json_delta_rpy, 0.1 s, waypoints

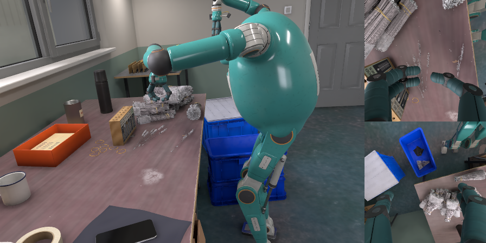R 298 -451 1141, 0 0 -100, 0 100 0, 126, tips 0 -75 146, 12 74 147, -12 74 147. L 462 136 902, 1 -1 -100, -98 19 -1, 18, tips 0 18 130, 12 -17 131, -12 -17 131. Base. Camera -89 1319 1273, 33 -88 -35, -94 -32 -8

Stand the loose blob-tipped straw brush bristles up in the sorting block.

{"right": {"position": {"x": 0.1, "y": 0.0, "z": -0.1}, "rotation": {"roll": 0.1, "pitch": -0.1, "yaw": 0.0}}, "left": {"position": {"x": -0.2, "y": 0.1, "z": -24.3}, "rotation": {"roll": -0.1, "pitch": -0.3, "yaw": -0.3}, "grip": 0.15, "thumb": {"thumb_x": 0.0, "thumb_y": 0.8, "thumb_z": 0.1}, "index": {"index_x": 0.0, "index_y": -0.3, "index_z": -0.3}, "middle": {"middle_x": 0.0, "middle_y": -0.3, "middle_z": -0.3}}, "base": {"forward": 0.3, "left": -0.1, "turn_left": 0.0}}
